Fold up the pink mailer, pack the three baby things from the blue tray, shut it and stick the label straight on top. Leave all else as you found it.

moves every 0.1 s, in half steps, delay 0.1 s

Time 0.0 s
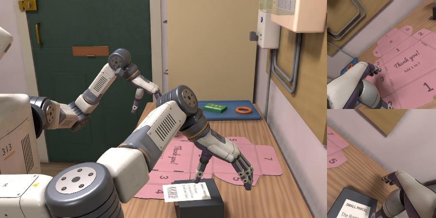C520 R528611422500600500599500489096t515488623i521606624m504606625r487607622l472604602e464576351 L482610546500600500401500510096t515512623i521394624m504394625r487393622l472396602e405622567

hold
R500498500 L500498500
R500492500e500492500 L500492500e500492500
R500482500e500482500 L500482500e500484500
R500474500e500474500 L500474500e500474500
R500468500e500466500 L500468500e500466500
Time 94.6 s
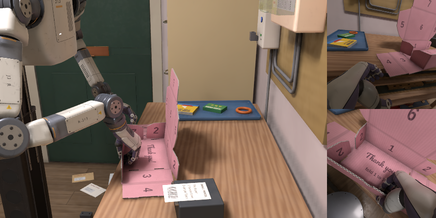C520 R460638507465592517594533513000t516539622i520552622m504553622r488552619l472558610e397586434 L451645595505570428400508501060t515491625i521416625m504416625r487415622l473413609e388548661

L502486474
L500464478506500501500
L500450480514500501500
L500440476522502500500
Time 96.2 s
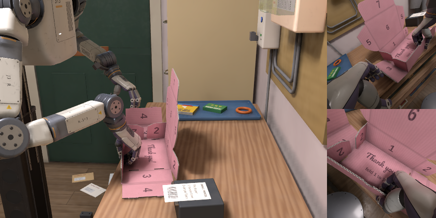C520 R460638507465592517594533513000t516540622i520552622m504553622r488552619l472558610e397586434 L456617578493597476409504542059t515491625i522417626m504416625r487415622l473413609e385548660

L517490488503538492500
L517492486501538492500
L520494484499540494500
L520494482499540494500
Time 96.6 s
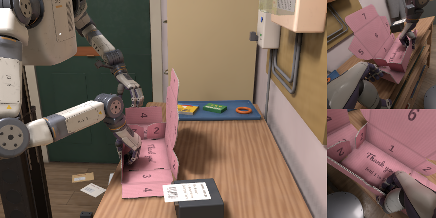C520 R460638507465592517594533513000t516540622i520552622m504553622r488552619l472558610e397586434 L459616576493598479424509565060t515491625i521416625m504416625r487415622l473413609e403540667

L522494482499538492500
L520494482499538492500
L520494482499538492500
L520494480499540492500
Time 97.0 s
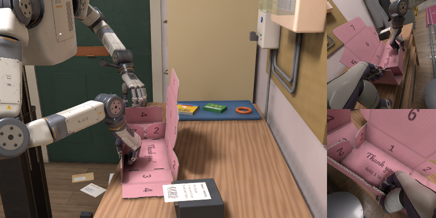C520 R460638507465592517594533513000t516540622i520552622m504553622r488552619l472558610e397586434 L462614573493598481445512583060t515491625i521416625m504416625r487415622l473413609e417535668

L520496476499538492500i500498500
L521496474497538490500
L519496474497538490500i499498500
L518496476497538490500
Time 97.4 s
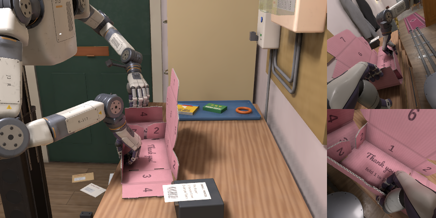C520 R460638507465592517594533513000t516540622i520552622m504553622r488552619l472558610e397586434 L466613569494598481467516593060t515491625i522415625m504416625r487415622l473413609e424539666

L516498477499534492500i500501500
L514500483499526494500
L509500491500514496500i500502500
L504502496500506498500m500499500
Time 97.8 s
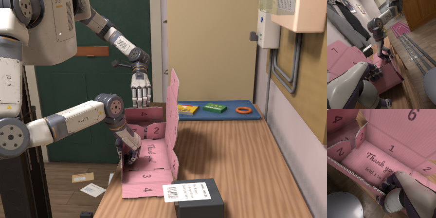C520 R460638507465592517594533513000t516540622i520552622m504553622r488552619l472558610e397586434 L469612565496598481491519598060t515491625i521415625m504416625r487415622l473413609e428545662

L502502498
Lm501498500
hold
hold
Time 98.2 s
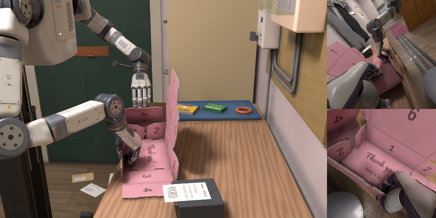C520 R460638507465592517594533513000t516540622i520552622m504553622r488552619l472558610e397586434 L469612565496598481493519598060t515491625i521416625m504416625r487415622l473413609e428546662

Lm500499501
hold
L504502498
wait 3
L505502486500500498500m499500499
L507502473499502494500
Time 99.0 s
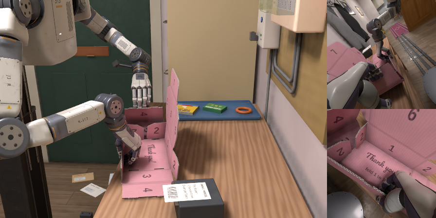C520 R460638507465592517594533513000t516540622i520552622m504553622r488552619l472558610e397586434 L469612565496598481493519598060t515491625i521416625m504415626r487415622l473413609e428546662

L506504456493502493500
L507508448489500493500
L505520444482500494500
L505530448478500498500i500501500r500501500l500501500
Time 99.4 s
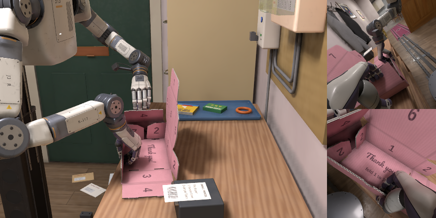C520 R460638507465592517594533513000t516540622i520552622m504553622r488552619l472558610e397586434 L470613558500597477494523597059t515491625i521416625m504416625r487415622l473413609e430552658

L504538458480500500500t500495499i500503500m501501500
L503540468484498498500t501489499i500507500m501503500r500503500l500502500
L502534478494500499500t501480498i500510500m500506500
L503526486506500501500t501482497i500509499m500508499r500502500l499502500
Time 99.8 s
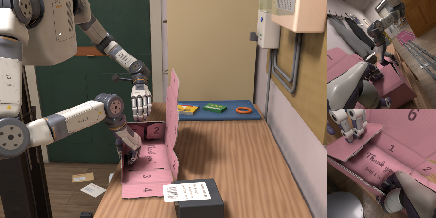C520 R460638507465592517594533513000t516540622i520552622m504553622r488552619l472558610e397586434 L471619548502593463495537593051t515486624i521421625m504417625r487416622l473415609e428561653

L503520492518500502500t499508501i500495501m500500501
L503520490522500502500i500495500m500499501r500502500l500502500
L503522490526500502500t499510501
L503522494526500500500t500501500i500501500r500504500l500503500
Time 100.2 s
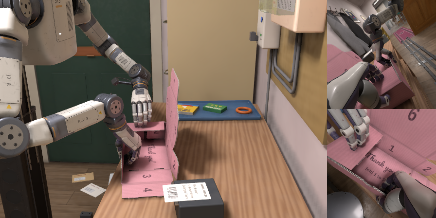C520 R460638507465592517594533513000t516540622i520552622m504553622r488552619l472558610e397586434 L471623546501596471495529595048t515484624i521421626m504422625r487419622l472417609e431564650

L502522498526500500500t501491499i500505500m500501500l500503500
L504522500526500500500t501486499i500507500m500502500r500506500l500506500
L504520500524500502500t500492499i500503499m500501500
L504518502520500502500t500495499i500504499m500503500r500505500l500505500
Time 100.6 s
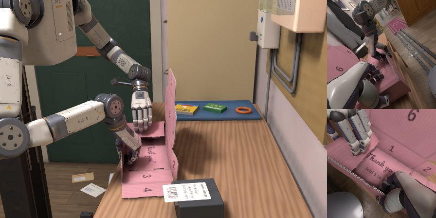C520 R460638507465592517594533513000t516539622i520552622m504553622r488552619l472558610e397586434 L471627546501599487495513599042t515480624i521423625m504422625r487423622l473421609e434567646

L504518502518500502500m500503500
L504516504518502500500r500502500
L504516504516502500500t500497500i500502500m500502500r500502500l500502500
L504514504516504502500t500497500
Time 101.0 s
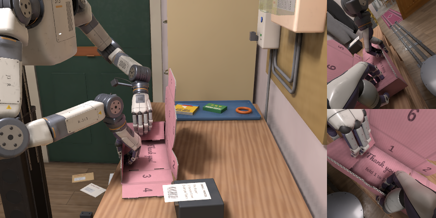C520 R460638507465592517594533513000t516540622i520552622m504553622r488552619l472558610e397586434 L471630547500600499495501600036t515477623i521427624m504425625r487428622l473426609e436569643

L504512504514504501500t500497500i500502500
L504510504512504501500t500497500m500501500r500502500l500502500
L503508508504506500500i500502501
L503508512494506499500t500498500i500502501m500502500r500502500l500502500
